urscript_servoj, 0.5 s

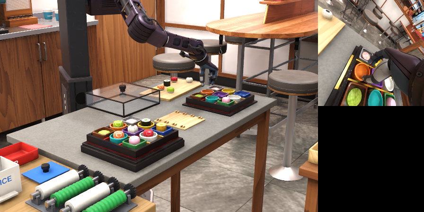R joints -7 60 -18 98 57 -36 -2, 407 -341 85, -1 0 -100, 95 30 -1, 38, tips 12 14 105, 20 65 105, 5 65 105, -8 34 55, -17 33 50. Torso joints 830. Base. Camera -462 -1998 607, 34 88 -32, 93 -36 -1
servoj([-0.1182, 1.0511, -0.3056, 1.7094, 0.9891, -0.6261, -0.0310])
rq_move(135)
set_thumb([0.012, 0.014, 0.105])
set_index([0.020, 0.065, 0.105])
set_middle([0.005, 0.065, 0.105])
set_ring([-0.008, 0.034, 0.055])
set_little([-0.017, 0.033, 0.050])
set_torso([0.830])
set_base([0.000, 0.000, 0.0000])

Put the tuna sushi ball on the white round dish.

servoj([-0.0849, 0.7441, -0.3846, 2.0006, 0.4741, -0.9454, 0.2746])
set_index([0.020, 0.064, 0.105])
